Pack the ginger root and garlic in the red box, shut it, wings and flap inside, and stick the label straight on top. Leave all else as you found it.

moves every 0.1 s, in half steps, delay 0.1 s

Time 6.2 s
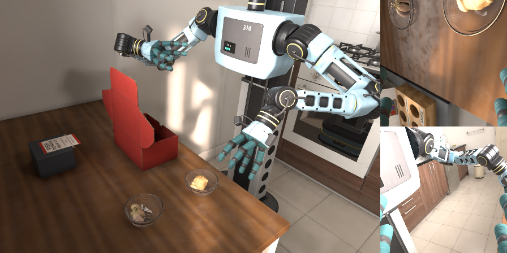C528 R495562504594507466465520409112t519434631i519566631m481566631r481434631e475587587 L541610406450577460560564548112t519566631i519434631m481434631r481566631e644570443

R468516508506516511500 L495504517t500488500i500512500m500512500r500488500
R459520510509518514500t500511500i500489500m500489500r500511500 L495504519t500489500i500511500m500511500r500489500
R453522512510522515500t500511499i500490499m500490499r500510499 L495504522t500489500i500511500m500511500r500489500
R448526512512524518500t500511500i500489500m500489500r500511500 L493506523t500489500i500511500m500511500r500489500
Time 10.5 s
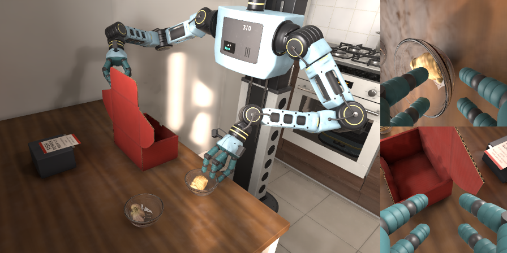C528 R437592512514571431402500481031t519477632i519524631m481524631r481476631e473570611 L528636427450577460560564548031t519524631i519477631m481477631r481523631e632591452

hold
hold
Lt500495500i500504500m500504500r500496500
hold
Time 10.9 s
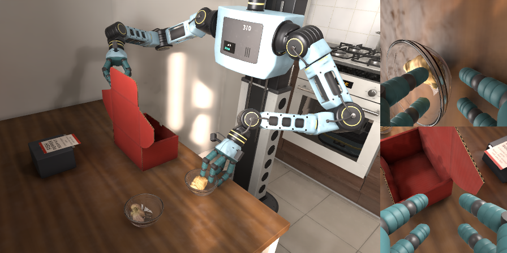C528 R437592513514571431402500481031t519477632i519524631m481524631r481476631e473570611 L527637427450577460560564548030t519523631i519477631m481477631r481523631e631591452

Lt500494500i500504500m500504500r500496500
Lt500494500i500504500m500504500r500496500
Lt500494500i500504500m500504500r500496500
Lt500494500i500504500m500504500r500496500
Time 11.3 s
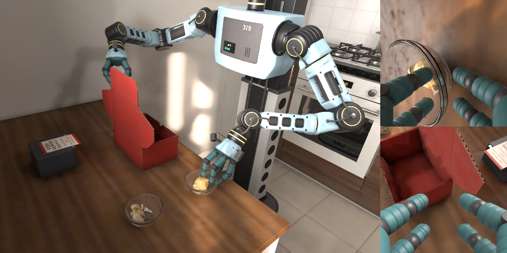C528 R437592513514571431402500481031t519477632i519524631m481524631r481476631e473570611 L527637427450577460560564548018t519516631i519482631m481482631r481518631e631591452

Lt500494500i500504500m500504500r500496500
Lt500494500i500505500m500504500r500496500
Lt500499499i500505500m500504500r500496500
Li500505500m500504500r500496500
